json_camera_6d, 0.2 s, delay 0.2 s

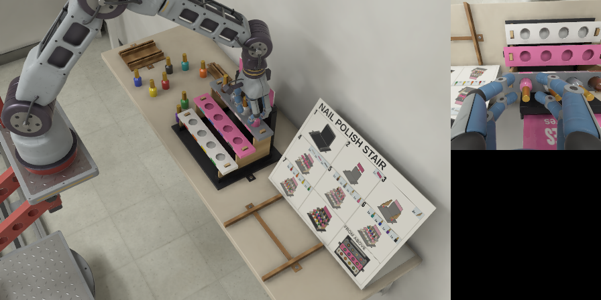R 73 -108 1422, -1 65 76, -52 -65 55, 34, tips 18 -25 146, 18 25 147, -18 23 147, -18 -23 146. Base. Camera 1215, 1 -64 -77
{"arm": {"position": [0.073, -0.108, 1.422], "rotation": [-0.852, 0.395, -0.343, -0.523, -0.653, 0.548], "gripper": 0.034, "thumb": [0.018, -0.025, 0.146], "index": [0.018, 0.025, 0.147], "middle": [-0.018, 0.023, 0.147], "ring": [-0.018, -0.023, 0.146]}, "base": [0.000, 0.000, 0.000]}

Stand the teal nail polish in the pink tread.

{"arm": {"position": [0.068, -0.129, 1.405], "rotation": [-0.855, 0.392, -0.340, -0.519, -0.654, 0.550], "gripper": 0.032, "thumb": [0.018, -0.024, 0.147], "index": [0.018, 0.024, 0.147], "middle": [-0.018, 0.024, 0.146], "ring": [-0.018, -0.024, 0.146]}, "base": [0.000, 0.000, 0.000]}
